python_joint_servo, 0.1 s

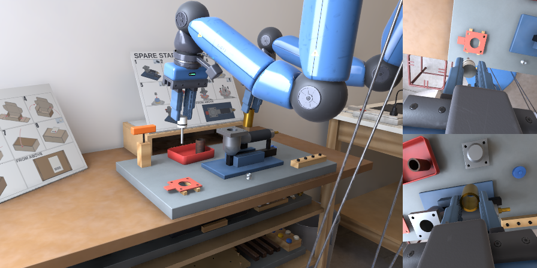R joints -25 11 99 -4 -96 26, 514 -31 201, 25 4 -97, -3 -100 -5, 31. L joints 18 -6 127 4 -110 -17, 401 303 238, 20 -1 -98, -2 -100 0, 23. Torso joints 845. Base. Camera -310 746 419, 79 -56 -27, -57 -82 2
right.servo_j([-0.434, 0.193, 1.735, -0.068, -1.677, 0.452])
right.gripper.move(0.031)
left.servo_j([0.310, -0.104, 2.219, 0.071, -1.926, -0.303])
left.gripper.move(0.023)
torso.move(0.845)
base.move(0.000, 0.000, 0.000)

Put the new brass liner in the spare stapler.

right.servo_j([-0.554, 0.191, 1.799, -0.091, -1.723, 0.564])
right.gripper.move(0.001)
left.servo_j([0.311, -0.105, 2.221, 0.072, -1.925, -0.304])
left.gripper.move(0.000)
